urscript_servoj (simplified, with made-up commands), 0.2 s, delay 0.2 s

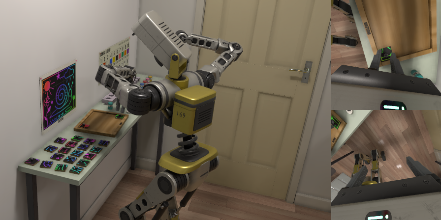R joints -4 107 34 131 -57 100 -131, 269 -301 256, 0 0 -100, 0 -100 0, 110. L joints 94 -12 -107 61 -81 91 -17, 448 -64 59, -1 25 -97, 100 4 0, 26. Torso joints 354. Base. Camera -942 1292 904, 57 -72 -39, -76 -65 9
right: servoj([-0.0643, 1.8713, 0.5926, 2.2801, -0.9954, 1.7428, -2.2790])
right: rq_move(0)
left: servoj([1.6465, -0.2074, -1.8698, 1.0567, -1.4211, 1.5795, -0.2959])
left: rq_move(194)
set_torso([0.354])
set_base([0.000, 0.000, 0.0000])

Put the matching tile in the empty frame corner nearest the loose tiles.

right: servoj([-0.0649, 1.8694, 0.5913, 2.2829, -0.9980, 1.7414, -2.2775])
left: servoj([1.7316, 0.1352, -1.8606, 1.5126, -1.3969, 1.5017, -0.0027])
set_torso([0.355])
